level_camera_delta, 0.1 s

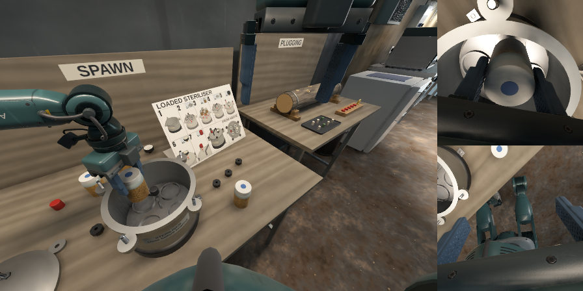R 101 71 222, 0 100 0, 100 0 5, 110. L -231 310 252, -1 100 0, 20 0 98, 54. Base. Camera 474, 0 61 80, 100 0 0

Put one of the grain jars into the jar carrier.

L500504500500500500494 B500500500
